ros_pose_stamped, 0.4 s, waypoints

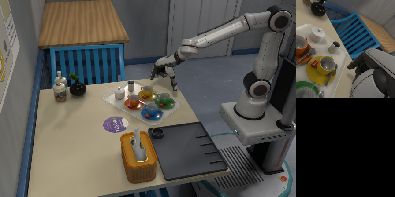R 513 -201 831, -3 -4 -100, 60 -80 2, 98, tips 22 -15 175, 21 148 176, 8 62 106, -14 57 94, -31 55 84. Base. Camera 951 1082 1655, -22 -79 -57, -97 25 3
pose: {position: {x: 0.5130, y: -0.2008, z: 0.8309}, orientation: {x: 0.949, y: 0.313, z: -0.019, w: 0.015}}
gripper: {position: 0.0980}
thumb: {thumb_x: 0.0219, thumb_y: -0.0147, thumb_z: 0.1753}
index: {index_x: 0.0213, index_y: 0.1475, index_z: 0.1765}
middle: {middle_x: 0.0084, middle_y: 0.0618, middle_z: 0.1055}
ring: {ring_x: -0.0140, ring_y: 0.0571, ring_z: 0.0937}
little: {little_x: -0.0306, little_y: 0.0553, little_z: 0.0845}
base: {forward: 0.0000, left: 0.0000, turn_left: 0.000}

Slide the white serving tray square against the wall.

pose: {position: {x: 0.4750, y: -0.2197, z: 0.7910}, orientation: {x: 0.947, y: 0.322, z: 0.004, w: 0.005}}
gripper: {position: 0.0991}
thumb: {thumb_x: 0.0217, thumb_y: -0.0156, thumb_z: 0.1759}
index: {index_x: 0.0213, index_y: 0.1485, index_z: 0.1765}
middle: {middle_x: 0.0088, middle_y: 0.0614, middle_z: 0.1049}
ring: {ring_x: -0.0141, ring_y: 0.0571, ring_z: 0.0938}
little: {little_x: -0.0303, little_y: 0.0553, little_z: 0.0845}
base: {forward: 0.0000, left: 0.0004, turn_left: 0.000}
